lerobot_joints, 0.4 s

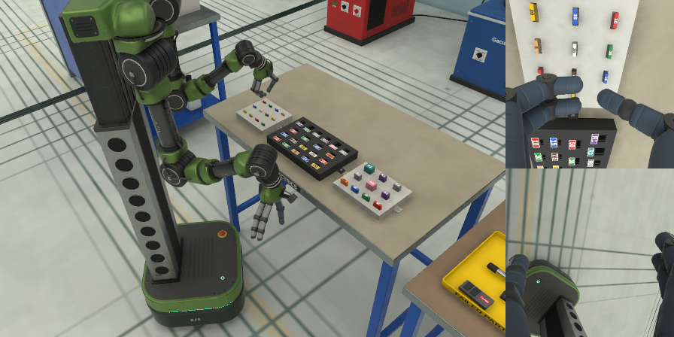R joints 31 -2 122 14 -110 98, 378 -445 78, -14 -44 -89, -57 -70 43, 126, tips 0 -75 146, 12 74 147, -12 74 147. L joints -1 -10 135 -23 -87 -153, 426 265 116, 5 4 -100, 83 55 6, 13, tips 0 16 130, 12 -15 130, -12 -15 130. Torso joints 685. Base. Camera 344 -1299 1080, 0 75 -66, 100 -6 -7
{"right_j1.pos": 31.4, "right_j2.pos": -2.4, "right_j3.pos": 122.1, "right_j4.pos": 14.3, "right_j5.pos": -109.8, "right_j6.pos": 98.4, "right_grip.pos": 100, "right_thumb_x.pos": 0.0, "right_thumb_y.pos": -74.9, "right_thumb_z.pos": 145.6, "right_index_x.pos": 11.5, "right_index_y.pos": 73.7, "right_index_z.pos": 146.7, "right_middle_x.pos": -11.5, "right_middle_y.pos": 73.7, "right_middle_z.pos": 146.7, "left_j1.pos": -0.5, "left_j2.pos": -10.1, "left_j3.pos": 134.8, "left_j4.pos": -22.7, "left_j5.pos": -86.5, "left_j6.pos": -152.7, "left_grip.pos": 11, "left_thumb_x.pos": 0.0, "left_thumb_y.pos": 15.8, "left_thumb_z.pos": 129.7, "left_index_x.pos": 11.5, "left_index_y.pos": -14.7, "left_index_z.pos": 130.3, "left_middle_x.pos": -11.5, "left_middle_y.pos": -14.7, "left_middle_z.pos": 130.3, "t1.pos": 685.1, "forward.pos": 0.0, "left.pos": 0.0, "turn_left.pos": 0.0}

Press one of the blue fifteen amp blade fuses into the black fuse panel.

{"right_j1.pos": 31.5, "right_j2.pos": -2.3, "right_j3.pos": 122.0, "right_j4.pos": 14.3, "right_j5.pos": -109.8, "right_j6.pos": 98.4, "right_grip.pos": 100, "right_thumb_x.pos": 0.0, "right_thumb_y.pos": -74.8, "right_thumb_z.pos": 145.6, "right_index_x.pos": 11.5, "right_index_y.pos": 73.6, "right_index_z.pos": 146.8, "right_middle_x.pos": -11.5, "right_middle_y.pos": 73.6, "right_middle_z.pos": 146.8, "left_j1.pos": -0.8, "left_j2.pos": -8.7, "left_j3.pos": 119.3, "left_j4.pos": -24.3, "left_j5.pos": -73.5, "left_j6.pos": -146.2, "left_grip.pos": 11, "left_thumb_x.pos": 0.0, "left_thumb_y.pos": 16.0, "left_thumb_z.pos": 129.8, "left_index_x.pos": 11.5, "left_index_y.pos": -15.5, "left_index_z.pos": 130.3, "left_middle_x.pos": -11.5, "left_middle_y.pos": -15.5, "left_middle_z.pos": 130.3, "t1.pos": 685.1, "forward.pos": 0.0, "left.pos": 0.0, "turn_left.pos": 0.0}
